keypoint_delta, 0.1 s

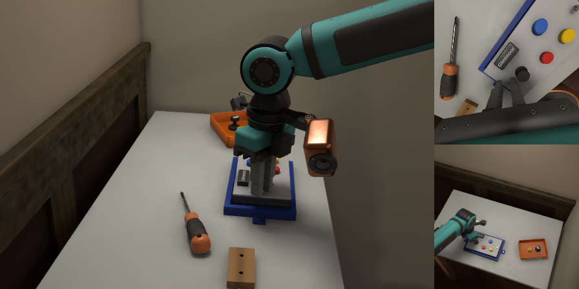R 91 418 732, 0 100 0, 70 0 71, 17. Camera 470, 1 42 91, 100 -3 0

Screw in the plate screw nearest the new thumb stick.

R500499500501500500501500500
